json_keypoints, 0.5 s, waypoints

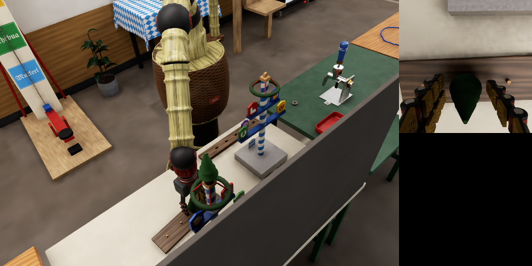R 599 -397 55, -1 0 -100, 19 -98 -1, 62. Base. Camera 1168 -638 1012, -63 34 -69, 56 82 -10
{"arm": {"points": [600.1, -397.8, 175.0, 590.9, -357.1, 55.3, 606.7, -437.4, 54.7]}, "base": [0.0, 0.0, 0.000]}

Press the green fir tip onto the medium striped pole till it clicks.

{"arm": {"points": [600.3, -398.1, 169.0, 591.0, -357.6, 49.3, 607.3, -437.8, 48.8]}}
